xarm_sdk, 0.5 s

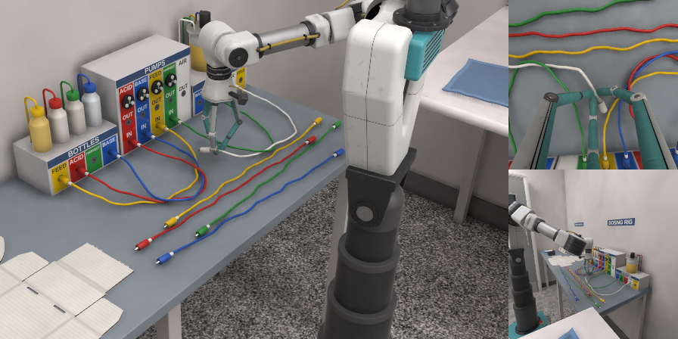R 490 -268 824, 0 0 -100, 73 69 0, 2, tips 0 -4 200, 10 8 201, -5 3 200. Base. Camera -275 1092 1795, 37 -75 -55, -89 -46 3
arm.set_servo_cartesian([489.8, -267.6, 823.6, -179.8, -0.1, 133.4])
arm.set_gripper_position(10)
arm.move_thumb(0.0, -4.1, 200.3)
arm.move_index(9.7, 8.0, 200.7)
arm.move_middle(-5.0, 2.8, 200.2)
base.move(0.0, 0.0, 0.0)

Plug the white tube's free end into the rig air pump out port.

arm.set_servo_cartesian([539.4, -329.5, 870.3, -186.7, 6.1, 120.0])
arm.set_gripper_position(2)
arm.move_thumb(0.0, 4.0, 197.3)
arm.move_index(-0.4, 0.0, 196.7)
arm.move_middle(3.4, -2.1, 196.3)
base.move(0.0, -0.1, 0.0)
